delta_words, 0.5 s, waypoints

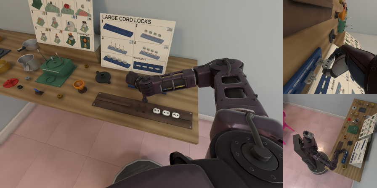R -36 495 455, 19 62 76, -97 -1 25, 19, tips 13 17 104, 13 61 105, 6 37 57, -8 35 50, -18 34 45. Base. Head -22 54. Camera 550, 0 81 58, 100 0 0

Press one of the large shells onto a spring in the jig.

R left 1 up 5 close 15t501505499i501495499m500500500r500500500l500500500 B500500500
